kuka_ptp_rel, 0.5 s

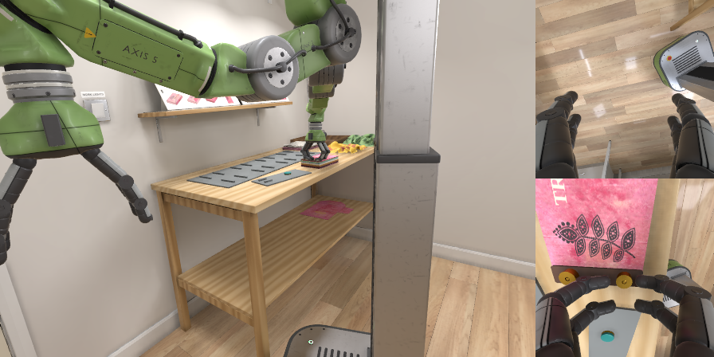R joints 77 -6 71 15 36 -103 157, 189 -607 37, 4 10 -99, -93 38 0, 30, tips 19 -25 131, 18 21 130, -18 20 131, -18 -20 130. L joints 56 -30 88 52 124 142 124, 291 509 194, 0 0 -100, -56 -83 0, 126, tips 18 74 147, 18 -74 147, -18 -74 147, -18 74 147. Torso joints 794. Base. Camera -43 743 324, 32 -91 -25, -95 -31 -7

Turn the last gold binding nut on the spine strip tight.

R: PTP_REL {A1 -0.29, A2 0.11, A3 -1.08, A4 2.22, A5 -0.72, A6 -3.00, A7 -20.00}
R: GRIP(25.6)
R: SET_thumb({thumb_x 0.1, thumb_y 3.1, thumb_z -0.2})
